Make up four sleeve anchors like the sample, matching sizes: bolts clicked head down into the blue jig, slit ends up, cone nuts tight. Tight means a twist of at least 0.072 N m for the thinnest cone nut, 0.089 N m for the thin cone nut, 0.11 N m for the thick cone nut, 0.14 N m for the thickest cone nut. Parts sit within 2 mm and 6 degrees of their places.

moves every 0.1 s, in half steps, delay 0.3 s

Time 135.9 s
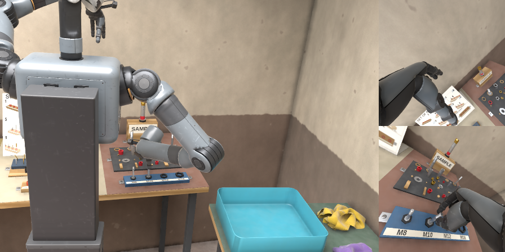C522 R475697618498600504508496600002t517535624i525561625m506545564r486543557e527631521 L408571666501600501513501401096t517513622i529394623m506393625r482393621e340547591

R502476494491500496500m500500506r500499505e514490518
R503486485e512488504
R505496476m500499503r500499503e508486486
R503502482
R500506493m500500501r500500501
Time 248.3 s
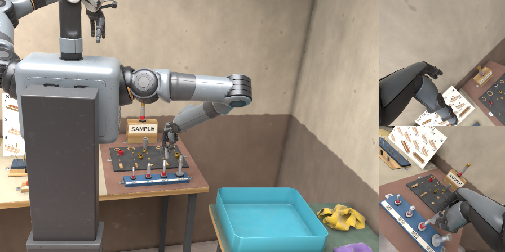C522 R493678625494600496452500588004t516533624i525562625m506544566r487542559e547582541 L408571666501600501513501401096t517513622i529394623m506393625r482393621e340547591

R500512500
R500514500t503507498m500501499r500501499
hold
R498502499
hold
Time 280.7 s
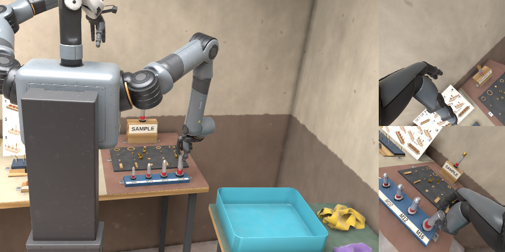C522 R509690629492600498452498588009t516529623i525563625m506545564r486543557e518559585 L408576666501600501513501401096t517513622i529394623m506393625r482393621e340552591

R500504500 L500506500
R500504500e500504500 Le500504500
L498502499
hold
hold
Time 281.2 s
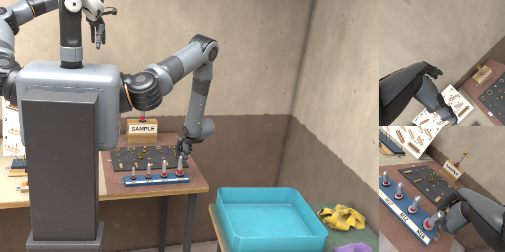C522 R509692629492600498452498588009t517529624i525563625m506545564r486543557e518560585 L408578666501600501513501401096t517513622i529394623m506393625r482393621e340554591

hold
Rt501506498i499495498
Rt500502500i500498500 L500500500
Rt500499500i500501500e508502493
Rt500498500i500501500
Rt500498500i500502500e515502486
R501496498t500498500i500502500e521502481
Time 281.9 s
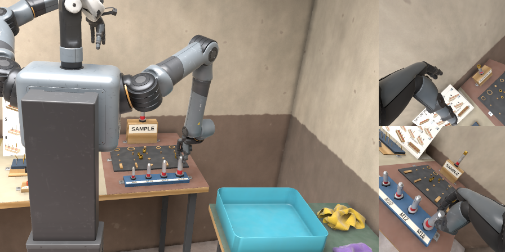C522 R509692629492600498452498588010t517528624i525564625m506545564r486543557e518561585 L408578666501600501513501401096t517513622i529394623m506393625r482393621e340554591

R501492498t500494500i500506500m500499502r500499502e520496480
R500484500m500500506r500499505e517490477
R500470500t500496500m500500506r500499505e526484462
R500458500m500500506r500499505e534480443
R498450499m500500505r500499505e534476438
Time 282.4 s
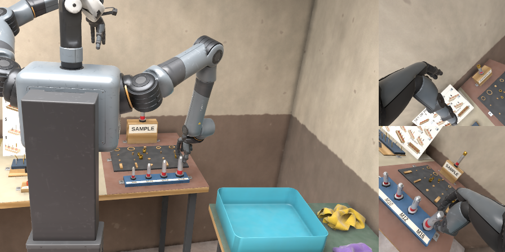C522 R509691629492600498452498588017t517523624i525569625m506544565r487542558e522561581 L408578666501600501513501401096t517513622i529394623m506393625r482393621e340554591

R497444500t500501500m500499504r500499504e514468451
R493436520m500500503r500499503e502468464
R486436542e490470483
R481442563m500500501e486482502
R479452576e483492520
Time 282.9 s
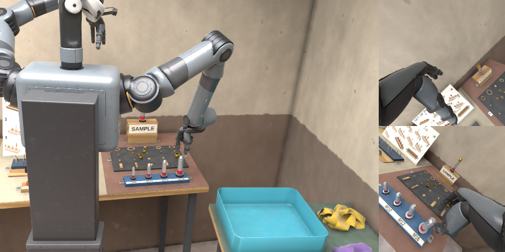C522 R509677630492600498452498588020t517521624i526571625m506544574r487541566e529554568 L408578666501600501513501401096t517513622i529394623m506393625r482393621e340554591

R481468570e481500529
R484480555e485504527
R492490531e495506514
R497494510
hold
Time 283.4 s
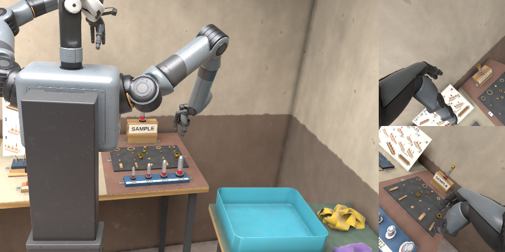C522 R504665647492600498452498588019t517522624i526571625m506544575r487540566e525550569 L408578666501600501513501401096t517513622i529394623m506393625r482393621e340554591

hold
hold
R502500501500502500500
R512498501500504500500
R523496502503508500500
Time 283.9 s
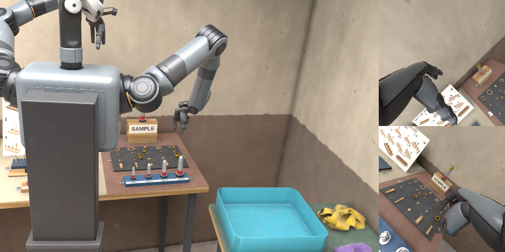C522 R503664649492600498452498588019t517522624i526571625m506544575r487540566e524550571 L408578666501600501513501401096t517513622i529394623m506393625r482393621e340554591

R533494502506512499500
R544496500504516501500
R550498500503516500500e533522465
R552502501503518500500e541532458
R547510500506518499500e546544454
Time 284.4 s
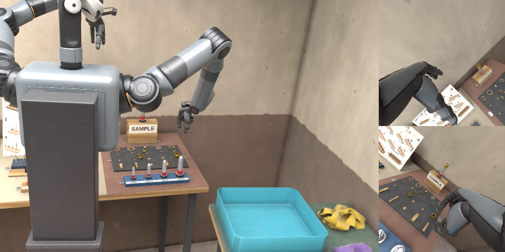C522 R509663650492600501459496591019t517522624i526571625m506544575r487540566e527552568 L408578666501600501513501401096t517513622i529394623m506393625r482393621e340554591

R540516500506516499500
R527522500503514500500
R516526505502510497500
R504530508502506497500e533588469
R490534513502502497500
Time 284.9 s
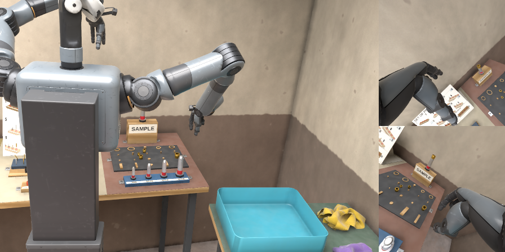C522 R521665650492600506474492596019t517522624i526571625m506544575r487540566e538562557 L408578666501600501513501401096t517513622i529394623m506393625r482393621e340554591

R473538517501500496500
R459538519498496496500e508612493
R443534523498492496500e497614500
R429530525498488496500e486614509
R418524524497486498500e476608519
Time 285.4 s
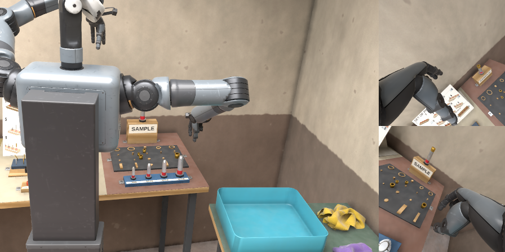C522 R519674653496600507477492597019t517522624i526571625m506544575r487540566e546586549 L408578666501600501513501401096t517513622i529394623m506393625r482393621e340554591

R411518523497484498500e467600525
R403512523497480498500e457594531
R400506521497478498500e451584536
R398500517498478499500e448574536
R403494513498480499500e447564535
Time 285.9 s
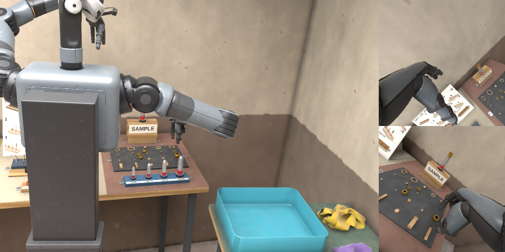C522 R498681660498600503464496593019t517522624i526571625m506544575r487540566e542616553 L408578666501600501513501401096t517513622i529394623m506393625r482393621e340554591

R408490509498480499500e447554535
R415486507498480499500e448544534
R428486504498482499500e453534530
R440486503500486497500e462524524
R453488500500488500500e470518517
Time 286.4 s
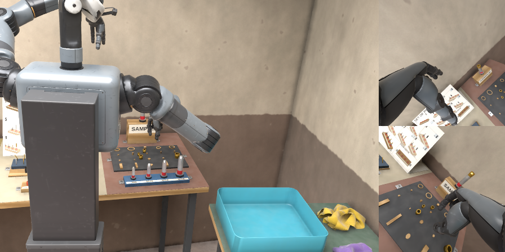C522 R471681664499600501446499584019t517522624i526571625m506544575r487540566e527635563 L408578666501600501513501401096t517513622i529394623m506393625r482393621e340554591

R467490498500492500500e479512512
R483494500500496500500e488506506
hold
hold
R500500500
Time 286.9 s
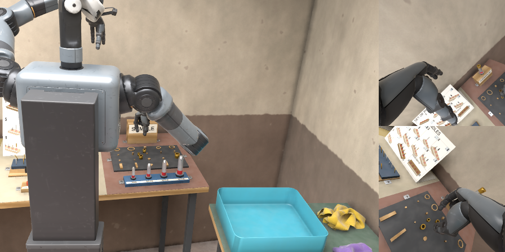C522 R458677664500600500437500577019t517522624i526571625m506544575r487540566e518642569 L408578666501600501513501401096t517513622i529394623m506393625r482393621e340554591

Rt500498500i500502501m500500501
Rt500491501i501511502m500502513
Rt500478501i502520501m500514534
Rt501473499i503529498m500544546
Rt500474497m500554535
Rm500548515
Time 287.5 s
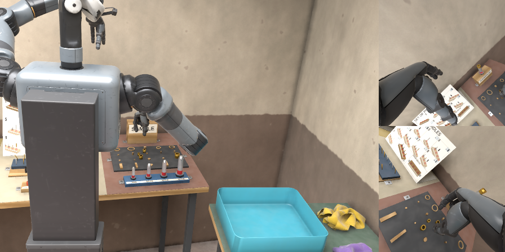C522 R458677664500600500436500577028t517517625i526578627m506544583r487540566e517642569 L408578666501600501513501401096t517513622i529394623m506393625r482393621e340554591

Rt500492498i501506498m500526501
Rm500511499
hold
Ri500499500m500499500
R499504502500506500500t500506502i499489502m500493500
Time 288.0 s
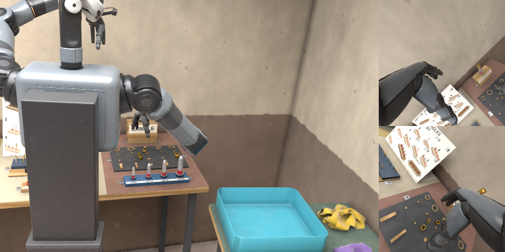C522 R458677664500600500436500577096t517487622i529605624m506604625r487540566e517642569 L408578666501600501513501401096t517513622i529394623m506393625r482393621e340554591

R498512503500516500500t500511501i498484501m500487500
R497524508500524500500t500511501i499485501m500488500
R494532511500532500500t500512500i499489500m500488500
R494538511500536500500t500512500i499488500m500488500
R493542512501536498500t500513500i499488500m500488500
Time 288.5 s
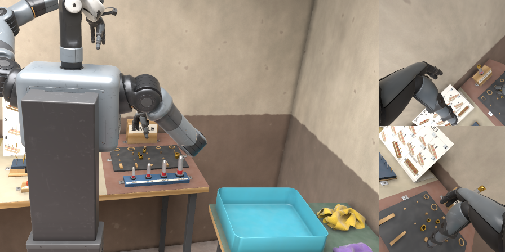C522 R458679665500600500443500582083t517495624i528593625m506597624r487540566e516643569 L408578666501600501513501401096t517513622i529394623m506393625r482393621e340554591

R495542514501536498500t500512500i499489500m500488500
R495542514501536498500t500511500i499488500m500488500
R495542514501536498500t500510500i499488500m500488500
R493542512502536501500t500510500i499494500m500489500
R493540512502538501500t500510500i500496500m500495500
